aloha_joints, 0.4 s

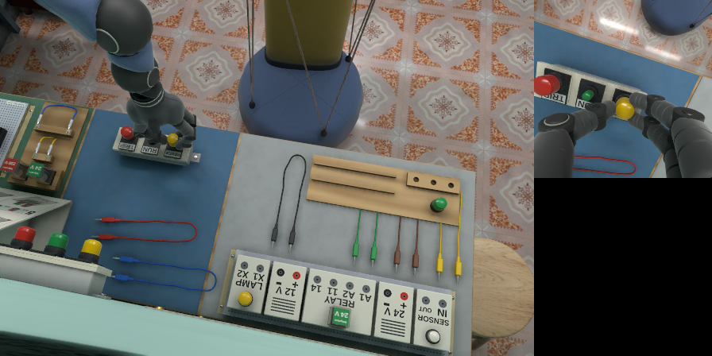R joints 121 51 -122 126 -74 11 63, 616 -297 84, 0 0 -100, -14 99 0, 15, tips 0 -20 176, 15 18 177, -15 18 178. Torso joints 573. Base. Camera 1008 -26 949, -34 -5 -94, -9 100 -2
[2.110, 0.891, -2.125, 2.197, -1.284, 0.189, 1.102, 0.10, 0.000, -0.020, 0.176, 0.015, 0.018, 0.177, -0.015, 0.018, 0.178, 0.573, 0.000, 0.000, 0.000]

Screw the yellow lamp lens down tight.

[2.088, 0.896, -2.095, 2.197, -1.305, 0.186, 1.865, 0.00, 0.000, -0.009, 0.172, 0.015, 0.010, 0.175, -0.015, 0.009, 0.175, 0.573, 0.000, 0.000, 0.001]
